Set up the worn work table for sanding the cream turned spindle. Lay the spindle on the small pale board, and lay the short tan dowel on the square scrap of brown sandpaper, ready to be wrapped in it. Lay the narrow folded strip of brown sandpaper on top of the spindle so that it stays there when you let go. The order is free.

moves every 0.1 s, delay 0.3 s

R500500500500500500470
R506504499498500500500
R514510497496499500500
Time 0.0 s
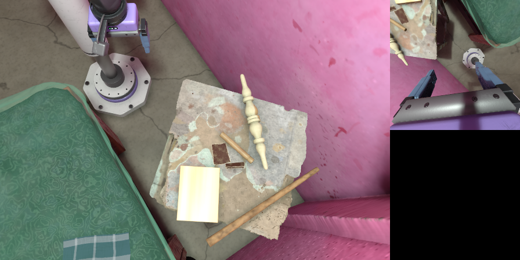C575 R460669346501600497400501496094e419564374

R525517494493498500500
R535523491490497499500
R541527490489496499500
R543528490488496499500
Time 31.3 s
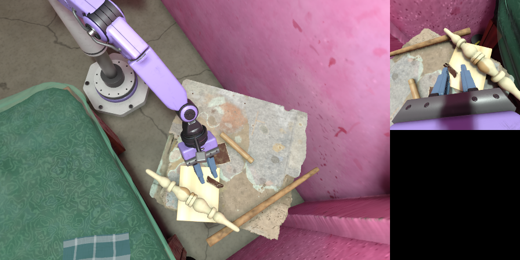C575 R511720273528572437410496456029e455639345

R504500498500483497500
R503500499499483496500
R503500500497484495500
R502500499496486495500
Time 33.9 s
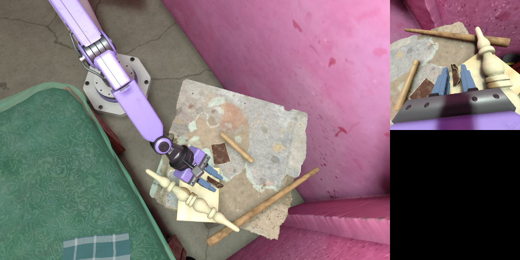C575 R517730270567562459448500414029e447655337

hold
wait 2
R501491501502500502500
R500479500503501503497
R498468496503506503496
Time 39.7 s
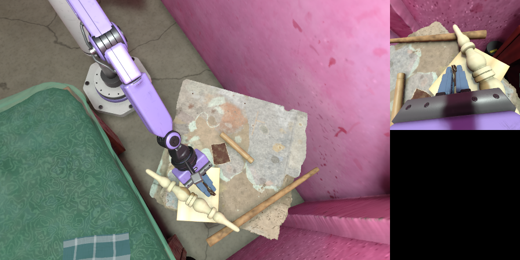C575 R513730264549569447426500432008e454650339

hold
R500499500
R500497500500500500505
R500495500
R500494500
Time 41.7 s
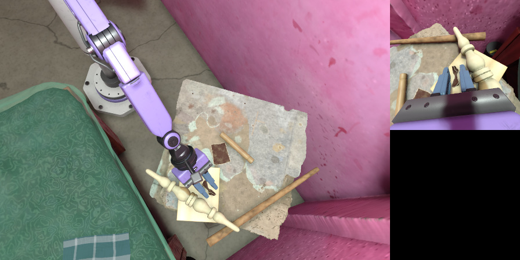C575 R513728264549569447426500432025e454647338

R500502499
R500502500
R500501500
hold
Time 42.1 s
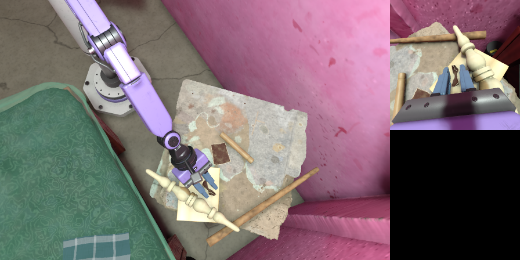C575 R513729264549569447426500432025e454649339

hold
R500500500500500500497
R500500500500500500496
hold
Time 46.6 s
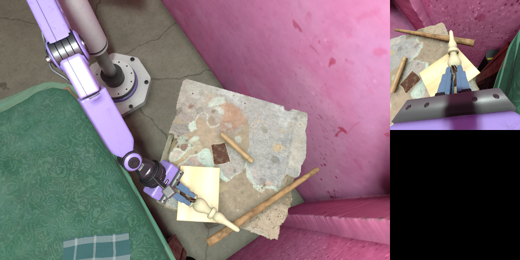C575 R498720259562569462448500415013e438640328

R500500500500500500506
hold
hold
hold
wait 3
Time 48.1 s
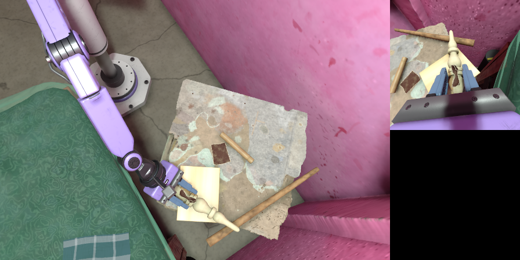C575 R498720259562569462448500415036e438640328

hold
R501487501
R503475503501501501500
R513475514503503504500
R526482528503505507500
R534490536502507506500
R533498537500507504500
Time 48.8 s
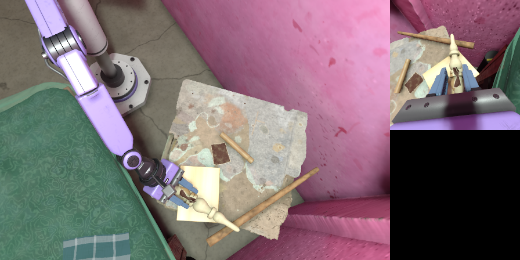C575 R498714259561570462447500415036e438634328

R529501532498505501500
R524501527497504500500
R521502524497504499500
R523502527497504498500
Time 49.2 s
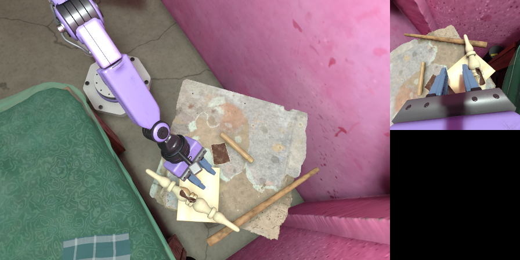C575 R511709273552575459440498420036e451622336

R523503528496504497500
R525506529496503495500
R524516528496502492500
R522524525497501491500
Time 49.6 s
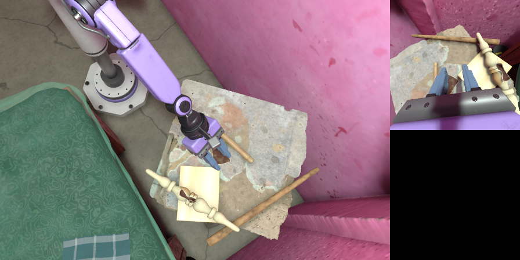C575 R521710285549572452434495425036e454625345

R514525517498500493500
R507519509499499496500
R502510503500499498500
R501503501
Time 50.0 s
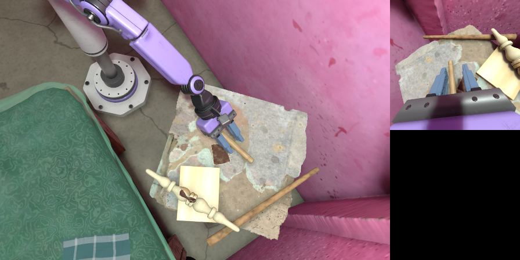C575 R531717296554564446431498428036e453640355

hold
hold
R503507497500500500497
R506514494500500500497
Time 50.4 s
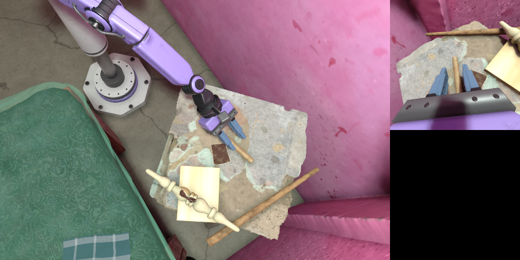C575 R533722299557562446432500427036e452649357

R506520495
R505521496
R502518498
R500512500
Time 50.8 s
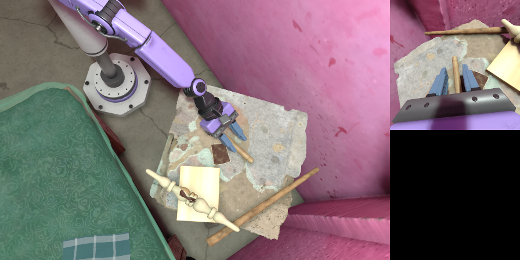C575 R534725298557562446432500427035e453652356

R500506500
hold
hold
hold
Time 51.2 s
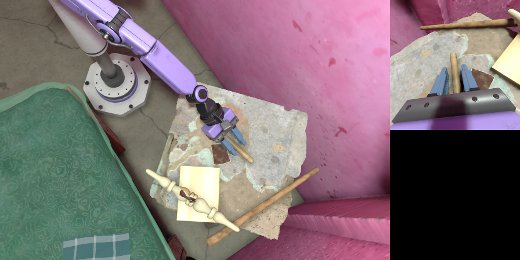C575 R536732297557562446432500427033e455660356

R500500500500499500467
hold
R500500500500500500500
hold
hold
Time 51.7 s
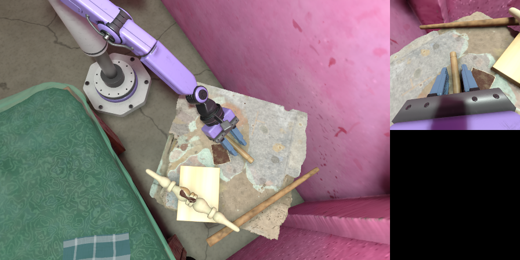C575 R536733296558562447432500427033e455660356

hold
hold
hold
R499491500500502500500
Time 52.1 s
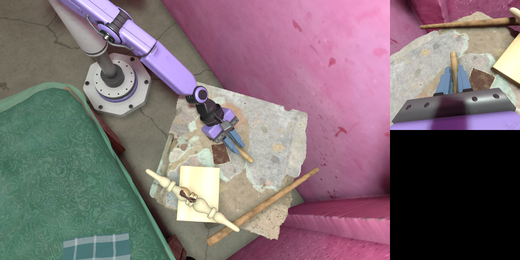C575 R536733296558562447432500427017e455660356

R499483499500504500500
R497483498500509500500e508477501
R495488498500514500500
R495494499500516500500
R494498498500517500500
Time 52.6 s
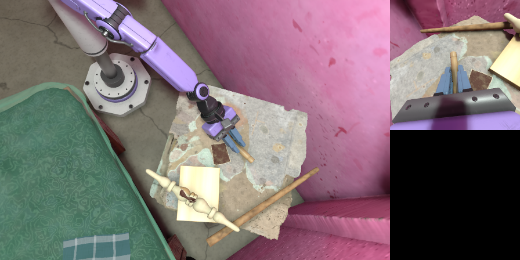C575 R535728296555562444429500430017e455656356

R494499498500517500500
R494500498500516500500
R495502498500513500500
R497502499500509500500
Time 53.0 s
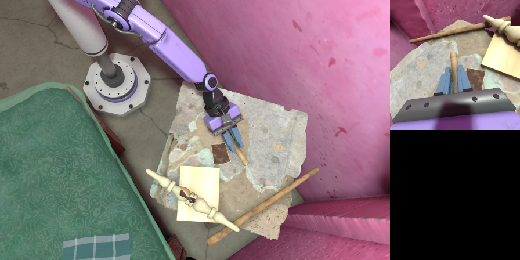C575 R533726295540561432414500449017e461651359

hold
hold
hold
R490503496500501500500
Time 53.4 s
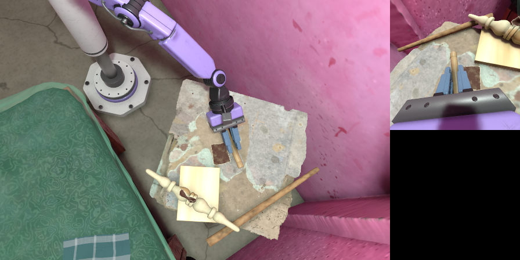C575 R531726295528562426406500465017e466651361

R481507493500502500500
R479510492500502500500
R483511494500502500500
R490511496
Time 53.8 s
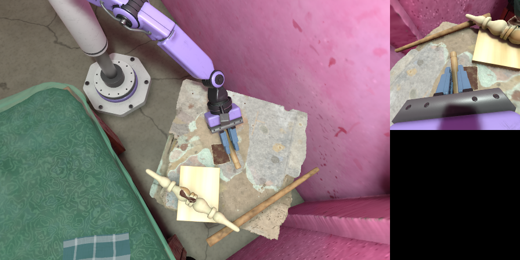C575 R528727294527562426406500466017e466651360

R497510499
hold
hold
R500500500
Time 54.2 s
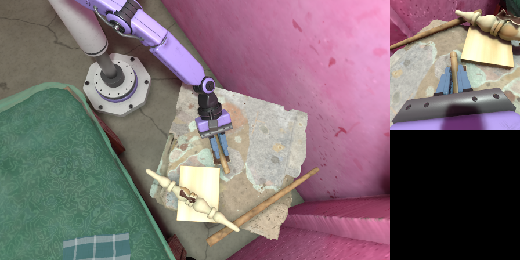C575 R522732291525562425405500468017e462654359

hold
R500500500500500500510
R500500500500500500509
hold
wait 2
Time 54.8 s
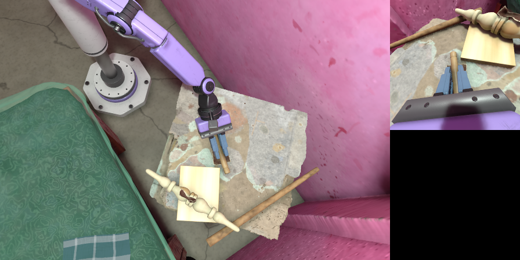C575 R522733291525562425405500468017e462655359

hold
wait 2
R500491500500500500540
R499481501500500500540
R498471504500500500540
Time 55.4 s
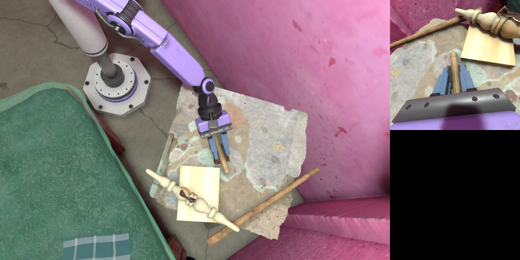C575 R522733291525562425405500468026e462655359

R497464509500500500540
R496460515500500500533
R494460518e491460511
R493463519e490463512
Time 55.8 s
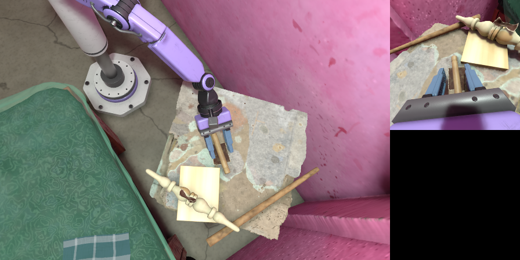C575 R522725292526561425405500468061e461647359

R493467518e491466512
R495474515e494474510
R497482510
R499491505
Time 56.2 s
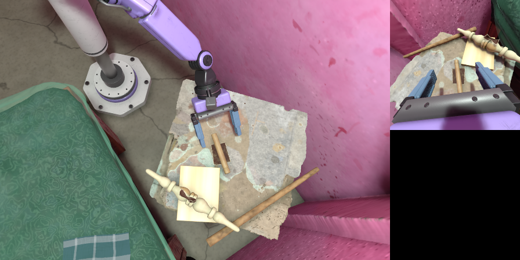C575 R519708300526561425405501468094e457630363

hold
hold
hold
hold
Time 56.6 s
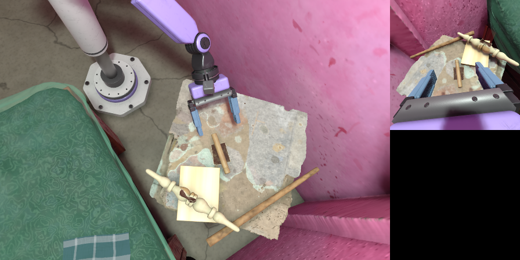C575 R518700304526561425405500468094e455621366

hold
hold
hold
hold
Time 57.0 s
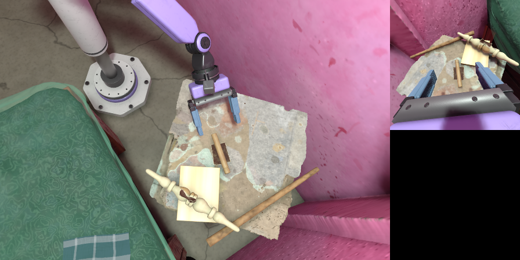C575 R518700304526561425405500468094e455621366

hold
hold
hold
hold
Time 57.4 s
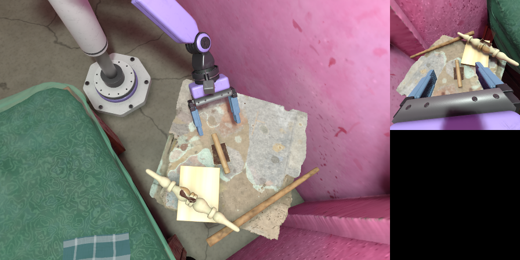C575 R518700304526561425405500468094e455621366

done
